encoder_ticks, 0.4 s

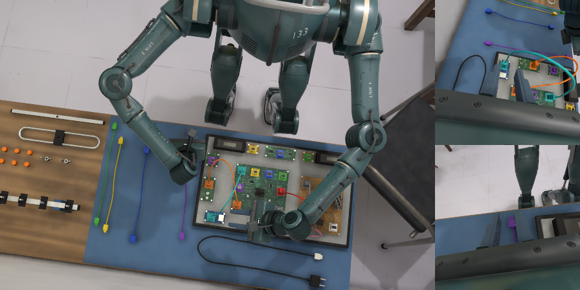R joints 86 38 -106 88 -61 105 44, 352 -212 66, -71 -7 -70, -10 100 0, 25. L joints 82 13 -78 50 118 -67 118, 606 -37 159, -1 -74 -68, -100 1 0, 26. Torso joints 317. Base. Camera 666 -87 1420, -21 -2 -98, -14 99 1
3032,2480,837,3049,1360,3239,2548,25,2981,2192,1158,2616,3394,1291,3387,26,317,0,0,2048

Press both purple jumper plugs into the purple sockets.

2992,2466,827,3017,1333,3204,2531,25,2981,2192,1158,2616,3394,1291,3387,26,317,0,0,2048
